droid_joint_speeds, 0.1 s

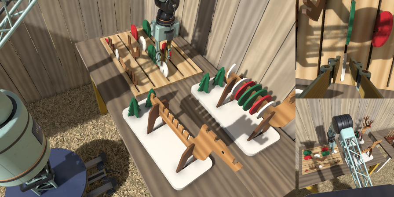R joints -7 49 95 0 36 -82, 855 101 96, 0 0 -100, 100 -1 0, 28. Torso joints 128. Base. Camera 336 -698 875, 31 57 -76, 89 -46 1

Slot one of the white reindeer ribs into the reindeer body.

[0.00, 0.00, 0.00, 0.00, 0.00, 0.00, 1.00, 0.000, 0.000, 0.000, 0.00]
